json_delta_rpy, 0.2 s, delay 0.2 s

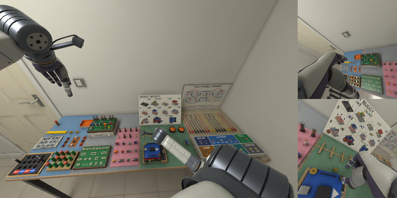R 431 -370 114, 0 -1 -100, 68 -74 0, 14, tips 15 26 124, 15 68 126, 6 44 74, -10 40 66, -22 40 59. L 613 -8 589, 0 0 -100, -100 0 0, 96, tips 15 12 123, 21 -106 124, 4 -106 125, -13 -107 122, -28 -104 102. Base. Camera 120 -53 788, 65 -50 -57, -61 -80 0

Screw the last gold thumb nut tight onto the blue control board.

{"right": {"position": {"x": 3.6, "y": -2.1, "z": 0.2}, "rotation": {"roll": 0.0, "pitch": 0.1, "yaw": 7.8}}}
